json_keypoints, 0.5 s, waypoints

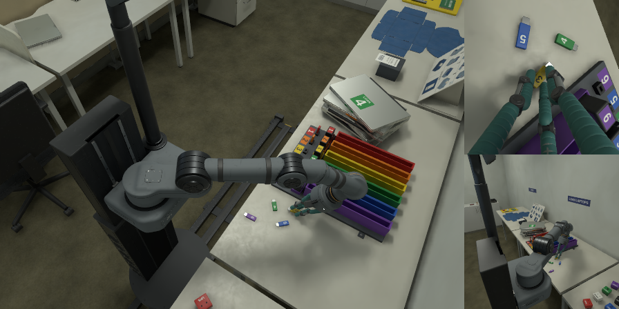R 472 336 27, -48 -11 -87, -85 -19 49, 21. Base. Camera 591 -326 1192, -33 51 -79, 84 54 0
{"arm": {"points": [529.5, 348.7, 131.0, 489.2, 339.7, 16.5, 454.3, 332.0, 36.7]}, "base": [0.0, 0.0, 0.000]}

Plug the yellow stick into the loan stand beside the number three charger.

{"arm": {"points": [438.1, 422.4, 254.1, 451.8, 418.4, 134.6, 431.9, 415.4, 134.1]}, "base": [0.0, 0.2, 0.000]}
